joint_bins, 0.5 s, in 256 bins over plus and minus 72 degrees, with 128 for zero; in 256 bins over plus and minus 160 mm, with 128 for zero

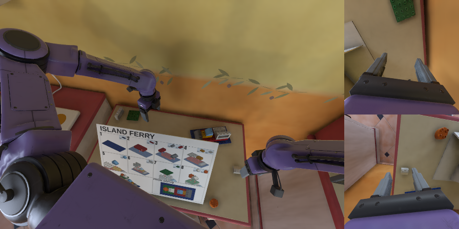R joints 127 21 26 121 -63 -40 47, 397 -161 113, 0 0 -100, -56 83 0, 55. L joints 121 55 30 107 -64 -62 -42, 462 322 112, 0 -1 -100, 99 -14 0, 76. Torso joints 834. Base. Camera 114 33 739, 51 26 -82, 46 -89 0

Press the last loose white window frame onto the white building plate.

128 128 128 128 128 128 128 148 139 155 113 115 127 123 119 206 128 128 128 128
